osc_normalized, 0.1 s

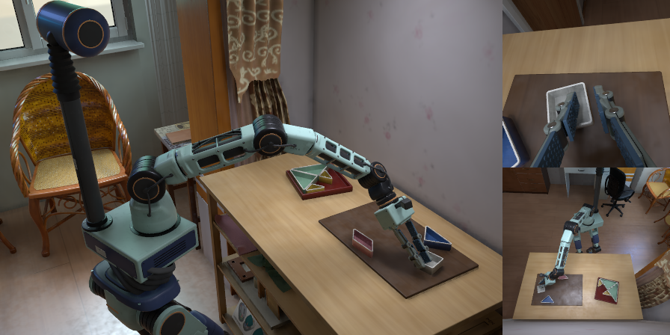R 491 -629 52, -7 -68 -73, -99 11 0, 26. Base. Camera -702 -1068 1009, 65 60 -47, 66 -75 -5

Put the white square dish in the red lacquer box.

[0.000, 0.000, 0.000, 0.000, 0.000, 0.000, 1.00, 0.000, 0.000, 0.000]
